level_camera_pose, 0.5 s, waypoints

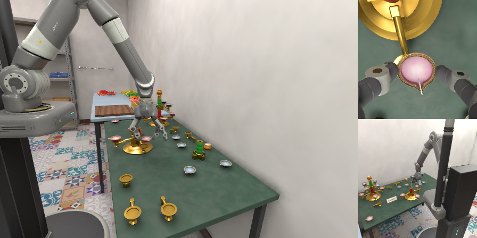R -151 342 827, 1 100 3, 96 -2 26, 49, tips 0 -38 176, 30 103 174, 0 34 178, -30 94 176. Base. Camera 455, 1 28 96, 100 -5 0
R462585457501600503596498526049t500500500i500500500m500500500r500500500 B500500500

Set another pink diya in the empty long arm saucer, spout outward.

R460586453501600503597498522035t500507499i500505497m500490498r500501500
